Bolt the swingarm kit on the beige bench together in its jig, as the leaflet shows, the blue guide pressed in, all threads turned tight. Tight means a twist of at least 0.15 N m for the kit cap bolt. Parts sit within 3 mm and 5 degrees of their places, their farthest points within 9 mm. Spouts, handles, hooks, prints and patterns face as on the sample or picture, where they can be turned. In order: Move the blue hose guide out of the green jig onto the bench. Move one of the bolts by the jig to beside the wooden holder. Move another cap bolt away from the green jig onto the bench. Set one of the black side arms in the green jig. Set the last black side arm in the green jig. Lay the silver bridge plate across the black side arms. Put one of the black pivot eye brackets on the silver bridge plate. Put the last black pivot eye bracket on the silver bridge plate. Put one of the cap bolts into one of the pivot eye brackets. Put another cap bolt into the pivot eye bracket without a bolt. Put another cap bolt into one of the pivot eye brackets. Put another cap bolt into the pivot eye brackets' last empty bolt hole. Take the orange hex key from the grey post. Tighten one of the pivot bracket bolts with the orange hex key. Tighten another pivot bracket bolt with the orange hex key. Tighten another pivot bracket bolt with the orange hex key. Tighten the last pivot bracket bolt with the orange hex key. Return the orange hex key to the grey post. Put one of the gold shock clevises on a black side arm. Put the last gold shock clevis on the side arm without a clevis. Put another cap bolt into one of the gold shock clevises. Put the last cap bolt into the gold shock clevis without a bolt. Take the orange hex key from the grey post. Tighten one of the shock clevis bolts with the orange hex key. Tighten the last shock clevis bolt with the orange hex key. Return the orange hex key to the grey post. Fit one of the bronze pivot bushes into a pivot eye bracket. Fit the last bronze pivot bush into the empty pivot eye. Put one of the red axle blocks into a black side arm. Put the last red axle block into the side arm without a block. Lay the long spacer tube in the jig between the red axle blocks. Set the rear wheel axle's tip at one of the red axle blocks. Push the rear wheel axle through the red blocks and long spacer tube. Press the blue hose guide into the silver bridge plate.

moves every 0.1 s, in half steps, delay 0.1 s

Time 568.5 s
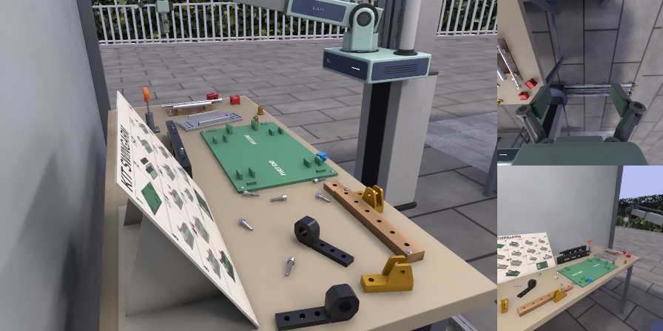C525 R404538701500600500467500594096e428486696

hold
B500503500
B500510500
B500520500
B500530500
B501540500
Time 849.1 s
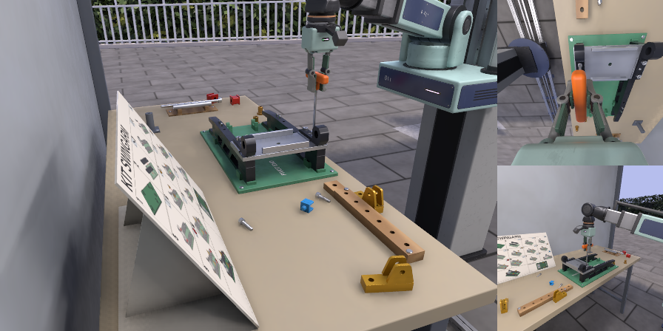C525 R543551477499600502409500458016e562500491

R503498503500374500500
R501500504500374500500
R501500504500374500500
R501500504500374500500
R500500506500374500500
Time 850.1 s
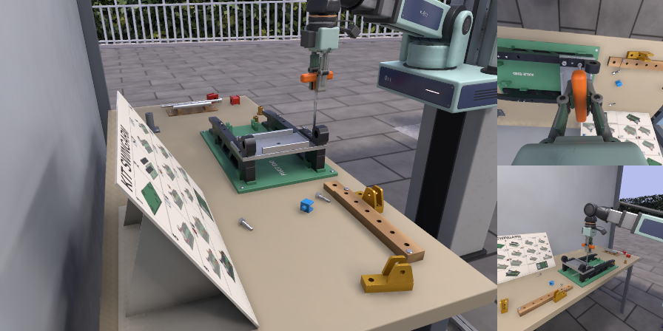C525 R543551478498600499544500410016e563500494

hold
R500508500
R500514500500502500500
R500516500500512500500
R500510500499528501500
R501504499499562501500
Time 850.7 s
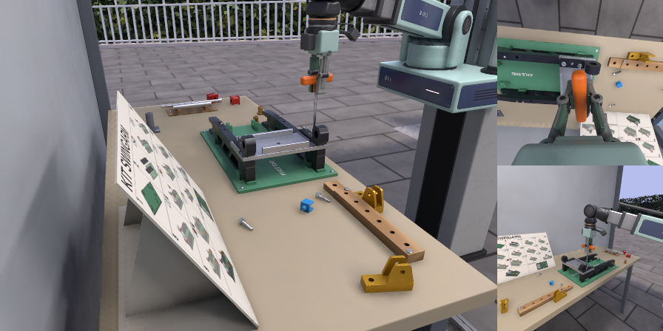C525 R543553478498600499543500410016e563501494

R500502497500596500500
R499504496500618500500
R500502494500626500500
R499502496500630500500
R497502494500630500500
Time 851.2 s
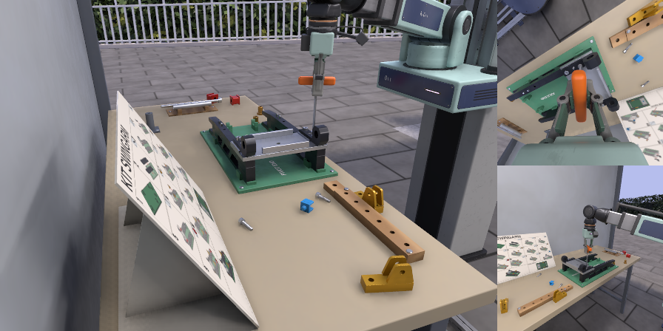C525 R543554478497600500477500403016e564502493

R496502496499630499500
R497502497499624499500
R497504497499598501500
R499506499500566500500
R499506499500534500500
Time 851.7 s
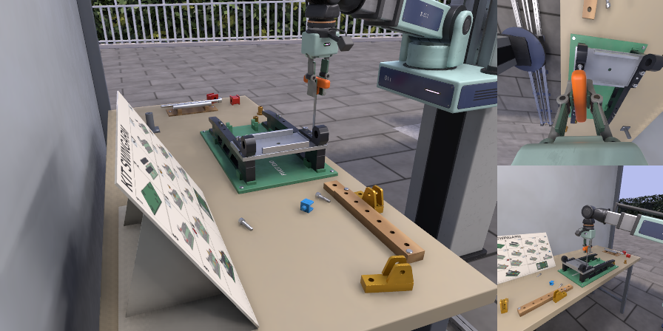C525 R543554477499600502409500459016e562502491

hold
hold
hold
hold
R497500500499508501500
R497500500499546501500
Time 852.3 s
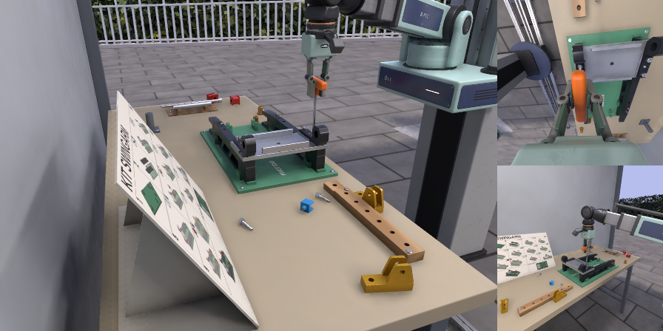C525 R543554477499600503404500473016e562502491

R497500500499588501500
R496502501500622500500
R496502501500632500500
R496502501500636500500
R497502503500636500500
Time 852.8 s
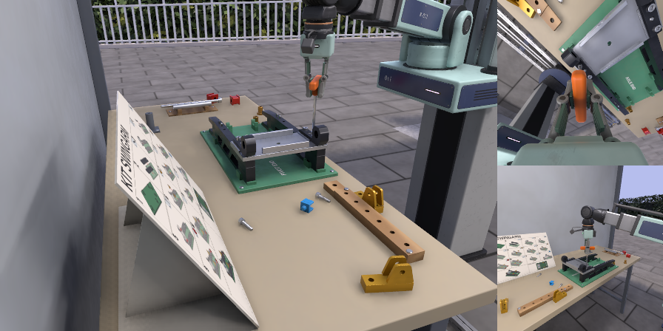C525 R542555477501600502410500543016e561502491

R497502503500638500500
R499502504500638500500
R499502504500638500500
R500502506500636500500
R500502506500636500500
